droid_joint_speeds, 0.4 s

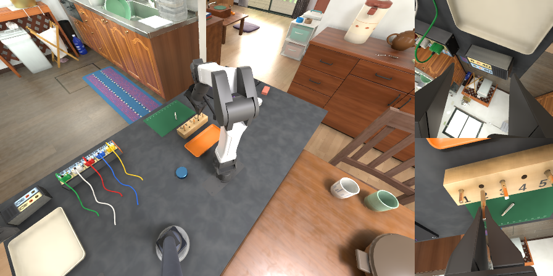R joints -24 -4 116 47 78 -26, 344 -411 90, 41 5 -91, -7 100 2, 5. L joints -28 -20 131 42 55 -20, 316 339 106, 60 -33 -73, 12 94 -32, 75. Camera -105 -51 638, 45 -41 -79, -68 -73 0

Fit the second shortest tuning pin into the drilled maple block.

[0.11, 0.17, -0.23, 0.25, 0.18, 0.04, 1.00, 0.00, 0.00, 0.00, 0.00, 0.00, 0.00, 0.00]
